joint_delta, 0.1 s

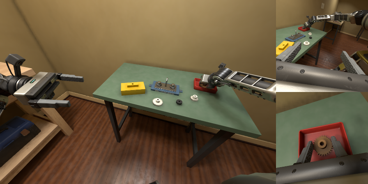R joints 48 76 -61 78 -135 44 57, 522 -617 30, 57 -43 -70, -60 -80 0, 50. L joints 41 36 -22 92 -54 86 -64, 429 110 215, -21 -97 -15, -97 22 -5, 110. Torso joints 343. Camera 121 -24 425, 73 -21 -65, -28 -96 0

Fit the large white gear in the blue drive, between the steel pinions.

R503530507553505524509505
